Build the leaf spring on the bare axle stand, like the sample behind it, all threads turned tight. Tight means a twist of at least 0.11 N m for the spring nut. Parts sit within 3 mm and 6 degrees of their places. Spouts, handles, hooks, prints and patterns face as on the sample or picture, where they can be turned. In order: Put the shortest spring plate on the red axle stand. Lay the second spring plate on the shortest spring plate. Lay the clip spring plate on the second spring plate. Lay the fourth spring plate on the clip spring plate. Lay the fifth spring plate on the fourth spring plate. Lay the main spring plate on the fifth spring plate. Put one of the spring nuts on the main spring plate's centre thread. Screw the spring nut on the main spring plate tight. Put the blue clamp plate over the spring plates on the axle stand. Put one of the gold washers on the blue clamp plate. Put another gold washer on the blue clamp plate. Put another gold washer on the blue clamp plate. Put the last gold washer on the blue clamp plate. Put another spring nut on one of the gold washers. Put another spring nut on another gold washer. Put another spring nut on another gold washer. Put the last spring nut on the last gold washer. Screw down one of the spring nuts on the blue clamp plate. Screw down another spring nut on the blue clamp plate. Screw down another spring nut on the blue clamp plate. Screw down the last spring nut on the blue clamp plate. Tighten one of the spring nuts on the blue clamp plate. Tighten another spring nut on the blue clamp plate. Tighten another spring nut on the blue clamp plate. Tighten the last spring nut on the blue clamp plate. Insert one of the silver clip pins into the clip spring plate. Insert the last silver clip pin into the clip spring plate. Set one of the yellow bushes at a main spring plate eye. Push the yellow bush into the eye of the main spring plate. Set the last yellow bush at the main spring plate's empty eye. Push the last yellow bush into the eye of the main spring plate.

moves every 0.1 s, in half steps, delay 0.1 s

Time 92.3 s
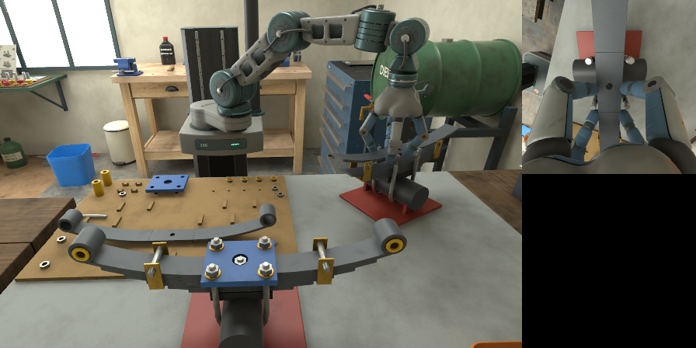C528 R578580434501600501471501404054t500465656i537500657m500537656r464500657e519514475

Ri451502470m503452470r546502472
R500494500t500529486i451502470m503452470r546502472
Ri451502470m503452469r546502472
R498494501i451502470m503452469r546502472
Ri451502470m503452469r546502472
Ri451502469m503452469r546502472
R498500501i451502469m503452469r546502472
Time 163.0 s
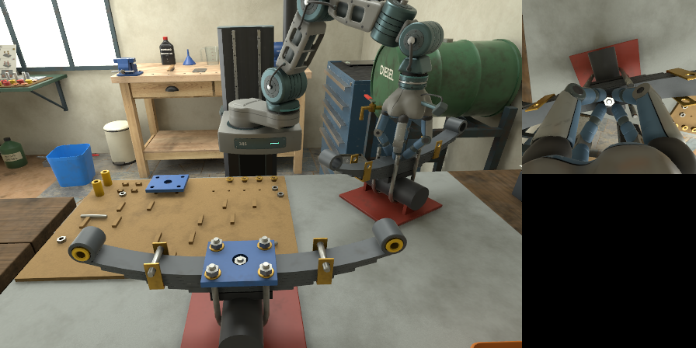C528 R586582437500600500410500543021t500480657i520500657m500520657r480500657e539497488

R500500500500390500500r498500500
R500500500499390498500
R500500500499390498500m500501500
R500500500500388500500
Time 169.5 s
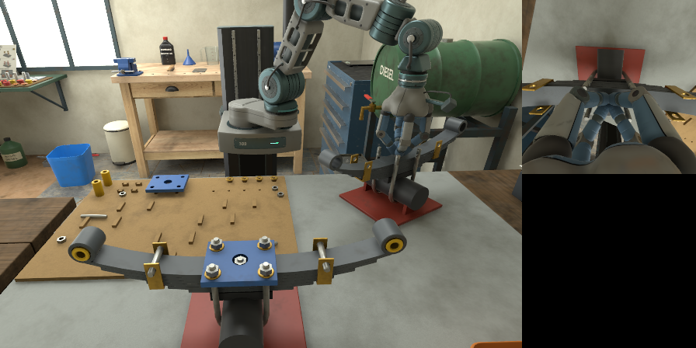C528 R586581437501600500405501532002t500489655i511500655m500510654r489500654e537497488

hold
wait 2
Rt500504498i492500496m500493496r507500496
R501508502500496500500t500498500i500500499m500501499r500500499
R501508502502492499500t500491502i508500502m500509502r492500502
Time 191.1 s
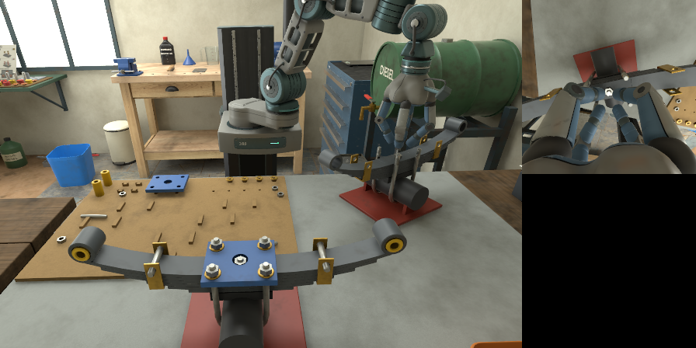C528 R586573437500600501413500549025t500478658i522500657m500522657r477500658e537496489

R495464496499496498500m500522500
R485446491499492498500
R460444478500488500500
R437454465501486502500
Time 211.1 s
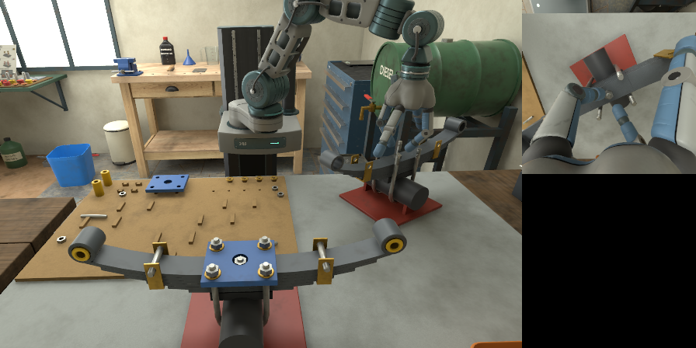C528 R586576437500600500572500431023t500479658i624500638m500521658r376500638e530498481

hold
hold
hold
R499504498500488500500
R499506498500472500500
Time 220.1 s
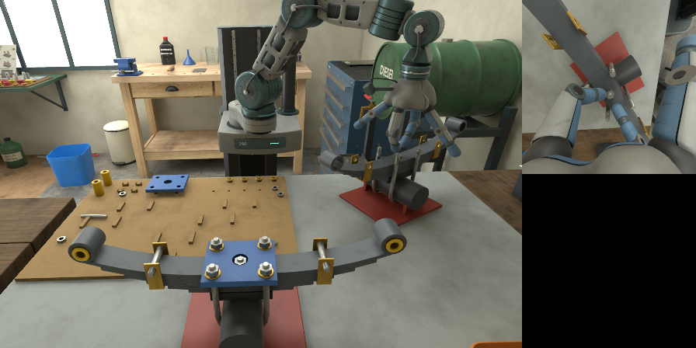C528 R586576437500600501568500574021t500480658i624500638m500520658r376500638e528500478

R500502500499444498500
R498500501500480500500
R500500500
hold
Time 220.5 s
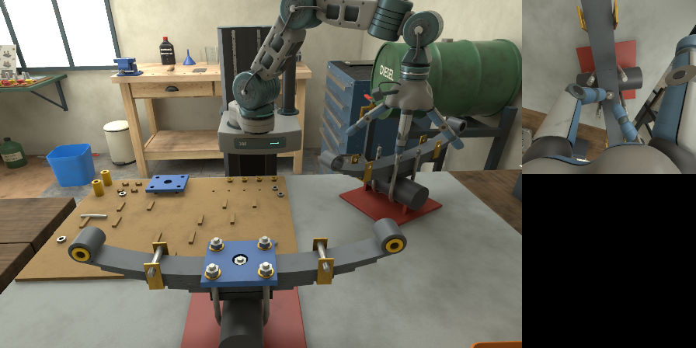C528 R586577437500600500539500592021t500480658i624500638m500520658r376500638e527501477

R500502500
R500512500
R500524500
R500524500
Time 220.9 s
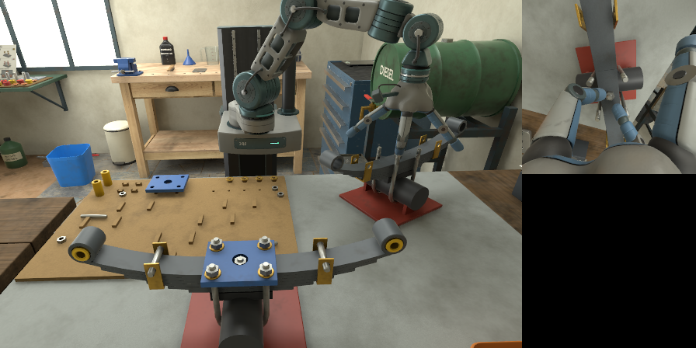C528 R586579437500600500539500592021t500480658i624500638m500520658r376500638e527501477

R498520501
R498516501
R500516500
R499514498m500501500
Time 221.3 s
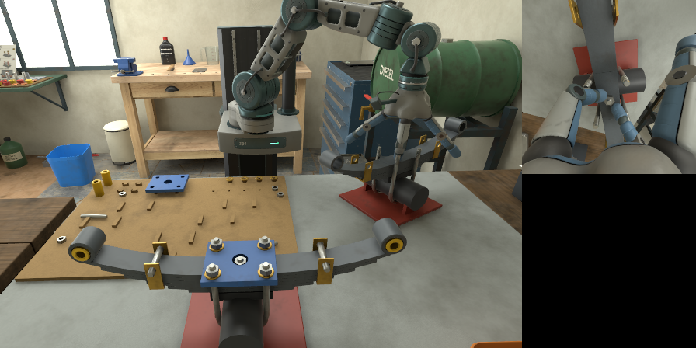C528 R586582437500600500539500592017t500482657i624500638m500519657r376500638e528502477

Rt500497501
Rm500503501
Rt500496501
Rt500502501m500498501
hold
Rm500497501
Rt500504500m500502500
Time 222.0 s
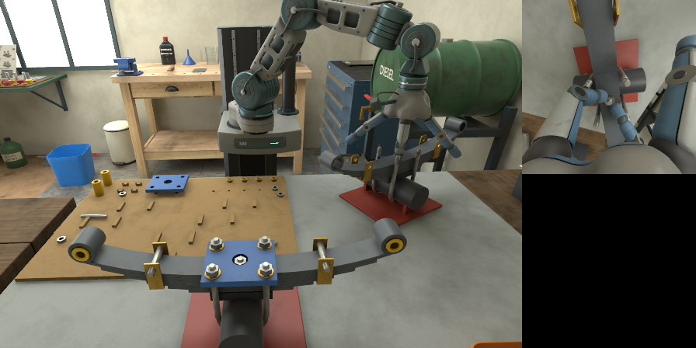C528 R586582437500600500539500592014t500484657i624500638m500517657r376500638e528502477

Rt500505497i499500501m500491496
Rt500517490i495500504m500473483r503500503
Rt500524483i493500506m500461471r506500505
Rt500519488m500468478r507500506
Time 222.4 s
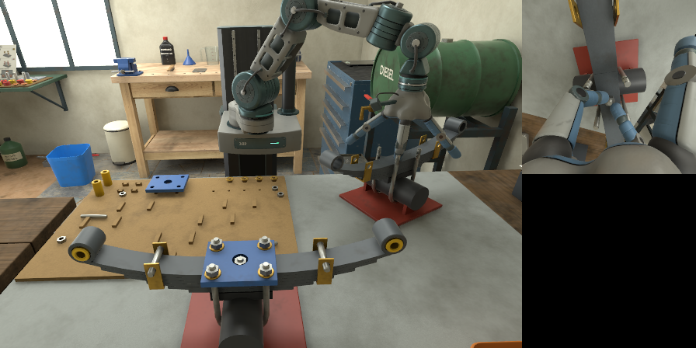C528 R586583437500600500539500592009t500487656i622500640m500515656r377500639e528502477

Rt500514492i493500505m500475484r507500505
Ri493500505m500479487r507500505
Ri493500505m500478486r507500505
Rt500512493m500477485r507500505
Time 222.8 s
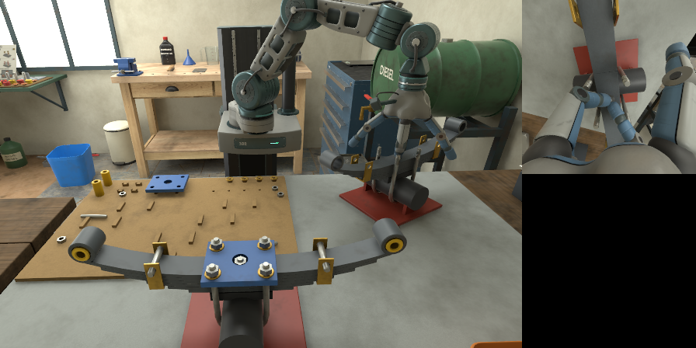C528 R586582437501600500539500592000t500491653i614500646m500510653r386500646e527502477

Rt500513492i496500503m500476484r507500504
R499512498t500514491i495500503m500476483r505500503
R499506498t500515491i495500503m500475482r504500502
R499502498501504502500t500515490m500474481
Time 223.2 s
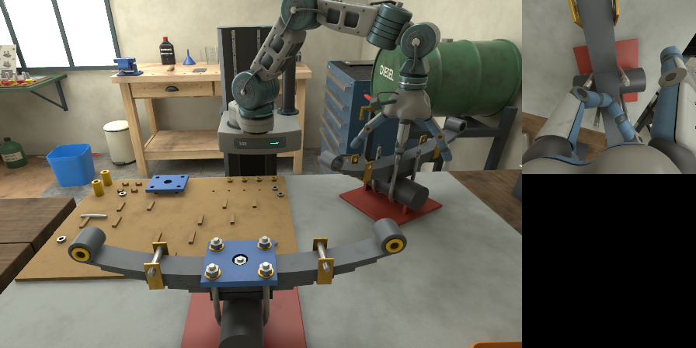C528 R586582437500600500539500592000t500491653i609500650m500510653r393500651e527502477

R499502498500528500500t500516490i497500502m500473480r502500501
R499502498500556500500
R499502498500568500500t500517488i498500502m500471478r502500501
R499502498500566500500
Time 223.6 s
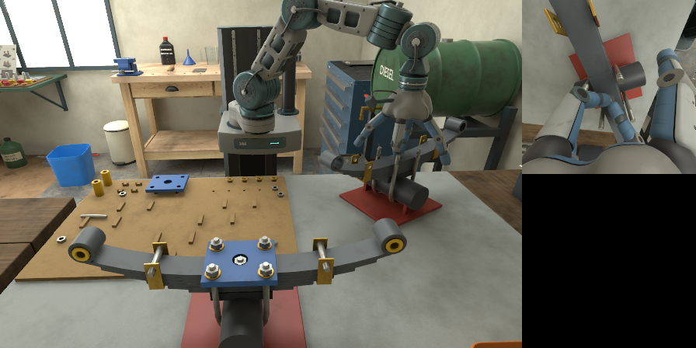C528 R586582437500600500562499578000t500491653i605500652m500510653r395500651e528501477

R499500498500542500500t500518487i497500501m500469476r502500502
R499500498501516502500t500519487i499500500m500469475r502500502
Rt500520486i499500500m500468474r502500502
Ri498500501m500467473r503500501
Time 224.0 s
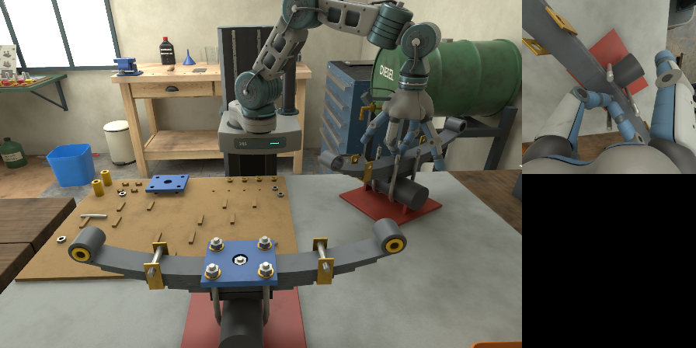C528 R586582437500600501580500560000t500491653i603500653m500510653r397500653e528501477

R499502498500504500500t500521485m500466472r501500500
R499502498500520500500
R499502498498536501500t500522484i497500501m500465470r502500501
R499502498498546501500t500523483m500464469
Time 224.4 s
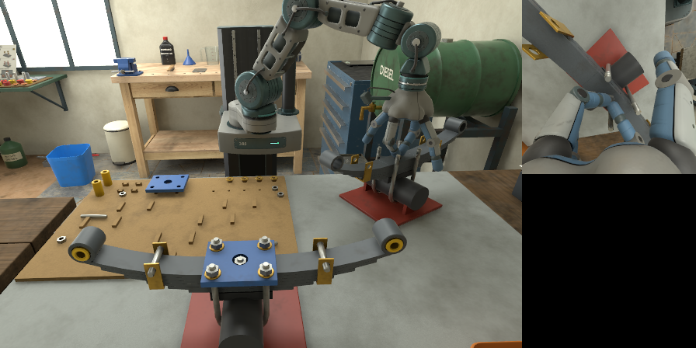C528 R586582437500600501585499553000t500491653i601500654m500510653r398500654e528501477

R499502498500546500500i498500501m500464468r503500502
R499502498500528500500
R499502498500510500500t500524482i498500501m500463467r502500501
hold
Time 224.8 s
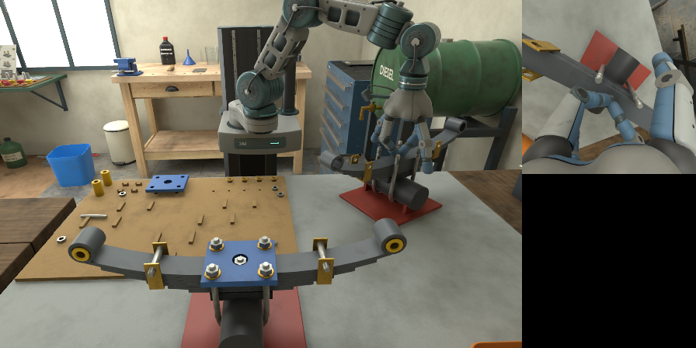C528 R586582437500600500595500530000t500491653i599500655m500509653r401500655e529500478

hold
R500502500500514500500
R500502500500526500500
R499502498500520500500
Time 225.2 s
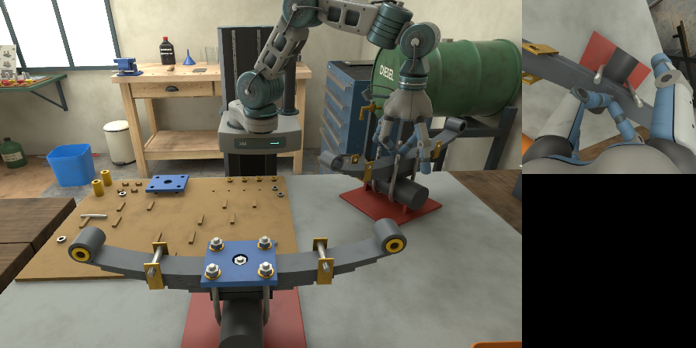C528 R586582437501600500597499524000t500491653i598500655m500510653r402500656e529500478

hold
hold
R500502500501516502500
R500502500501526502500
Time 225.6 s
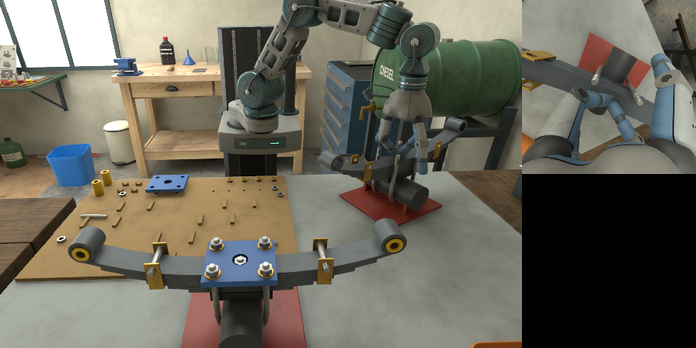C528 R586582437501600500599499517000t500491653i598500655m500510653r402500656e529500478

R500500500498520501500
hold
hold
R499502498500514500500e498506494
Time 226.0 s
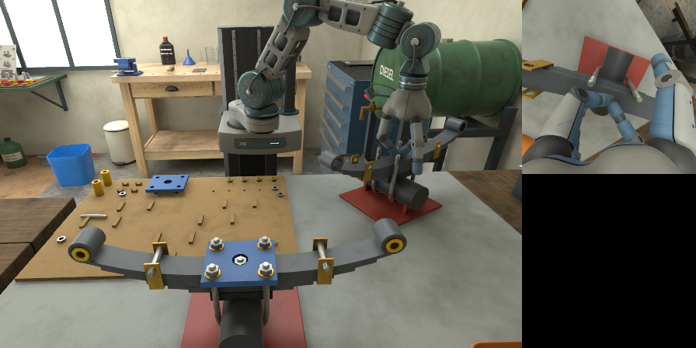C528 R586582437500600500600500506000t500491653i598500655m500509653r402500656e529500479

R499502498500526500500
R499500498500522500500
hold
hold
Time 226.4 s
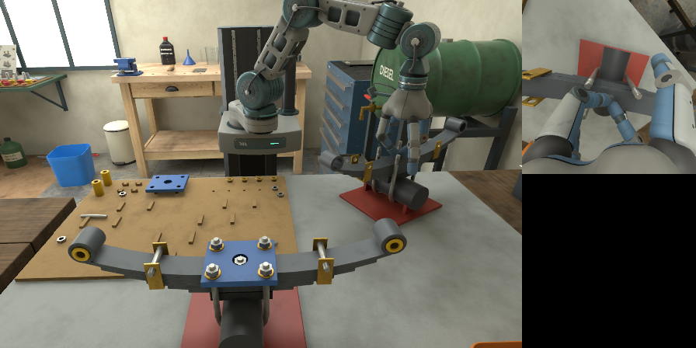C528 R586582437500600500600500494000t500491653i598500655m500509653r402500656e529500478

R501500497500520500500
R502500499500540500500
R500500500500548500500
R500502500500546500500
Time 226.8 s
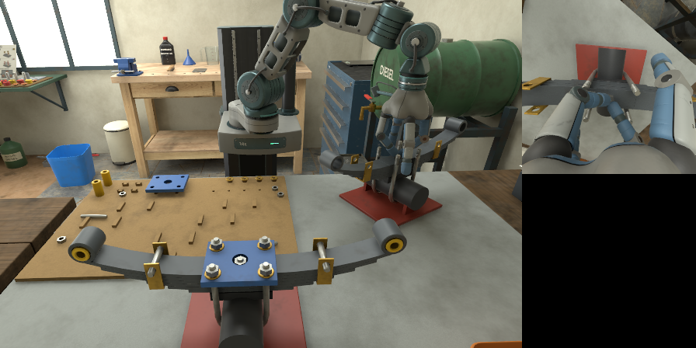C528 R586582437500600500597500476000t500491653i598500655m500509653r402500656e529500478

R502502499500530500500
hold
hold
Rm500464468
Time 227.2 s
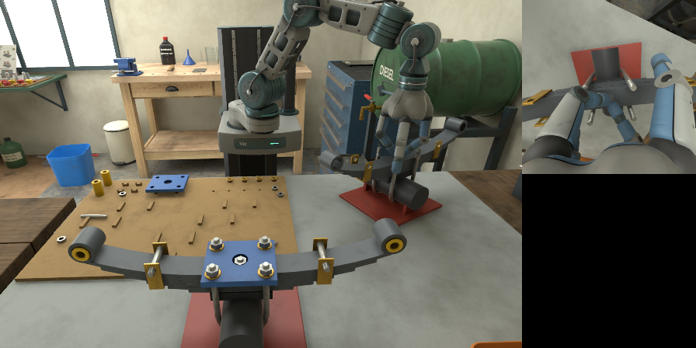C528 R586582437500600500592500461000t500491653i598500655m500509653r402500656e529500479

Rt500517489i507500497m500472479r493500496
Rt500502498i514500492m500492495r485500491
Rt500491503i520500488m500509503r481500488
Rt500489504i515500490m500512504r481500487
Rt500488505i513500491m500514505r485500489
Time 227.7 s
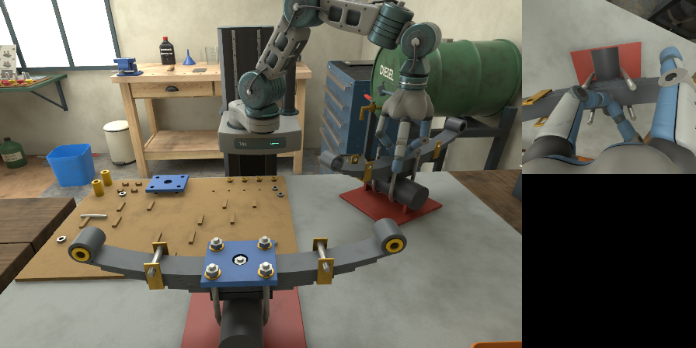C528 R586582437500600500592500460003t500488654i612500647m500511654r388500647e529500479

R498498501t500490504i510500492m500508503
R498482501t500497501i507500494m500502501
R498466501
R500460500t500502499
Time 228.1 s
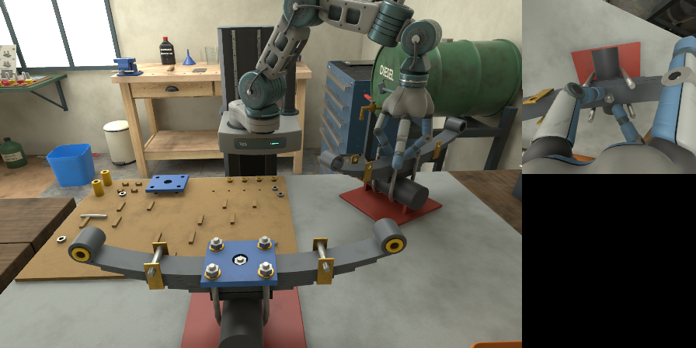C528 R586580437500600500592500460025t500477658i623500639m500521657r376500638e529500479

R502464499t500502499
R500480500
Rt500501500
Rt500501500
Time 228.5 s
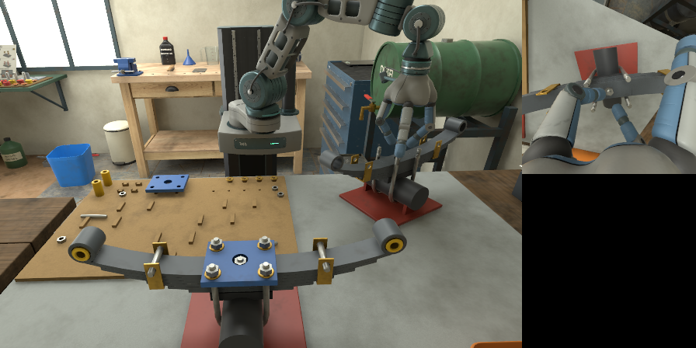C528 R586574437500600500592500460022t500480657i624500638m500520657r376500638e528499480

R500500500
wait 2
R500496500
R500492500
hold
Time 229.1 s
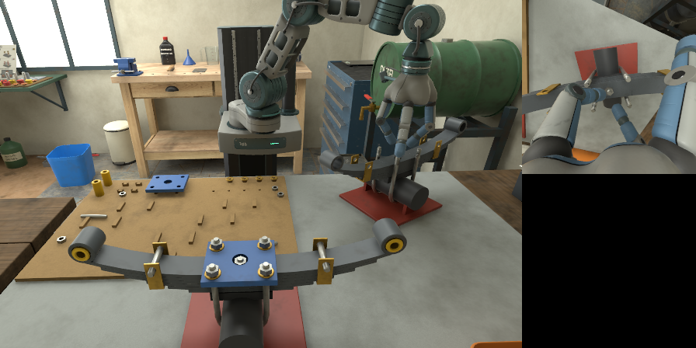C528 R586573437500600500592500460021t500480657i624500638m500520657r376500638e528499480

hold
hold
Rt500496501i499500501m500503501r501500501
Rt500479506i492500507m500521506r508500507
Rt500454507i481500514m500547507r519500514
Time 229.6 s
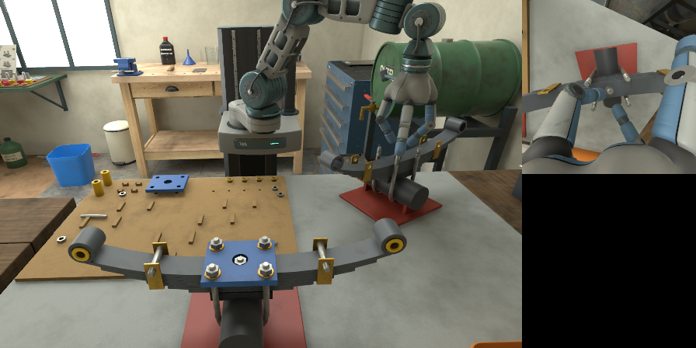C528 R586573437500600500592500460024t500478658i624500638m500522658r376500639e528499480

Rt500437500i473500517m500564500r527500517
Rt500448495i476500514m500556495r524500514
Rt500468493
Rm500516495
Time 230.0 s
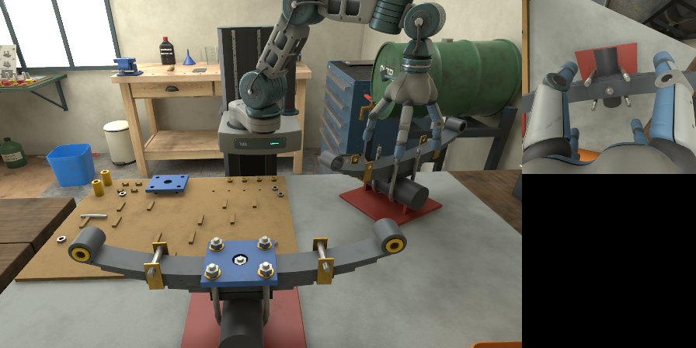C528 R586573437500600500592500460151t500414660i598500655m500584661r402500656e528499480

Rr503500501
hold
R500496500t500512499i487500500m500489499r513500500
R500488500t500512500r512500500
